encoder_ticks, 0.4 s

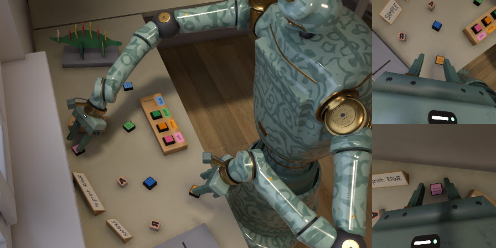R joints 95 21 -109 56 86 -36 -142, 757 -157 49, 60 21 -77, 33 -94 0, 48. L joints 58 59 -59 137 77 -80 -132, 449 154 119, 41 -40 -82, -72 -70 -2, 49. Torso joints 231. Base. Camera 777 718 1147, -27 -58 -76, -93 35 6
3124,2292,813,2686,3024,1641,432,48,2711,2722,1380,3606,2919,1136,551,49,231,0,0,2048

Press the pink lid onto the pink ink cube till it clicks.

3117,2291,810,2686,3011,1648,440,48,2711,2722,1380,3606,2919,1136,551,49,231,0,0,2048
